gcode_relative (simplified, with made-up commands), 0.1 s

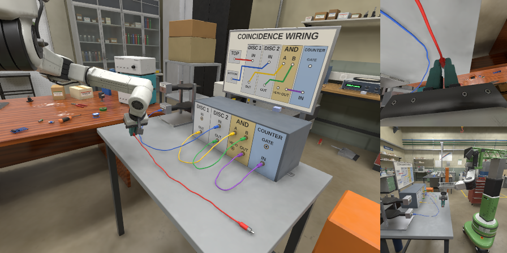R 738 116 75, 22 50 -84, -91 41 0, 11. Base. Camera 186 -531 457, 79 48 -39, 54 -84 5

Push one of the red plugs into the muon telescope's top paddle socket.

G91 G1 X9.4 Y1.2 Z10.9 A0.0 B0.1 C-4.1 S0.3
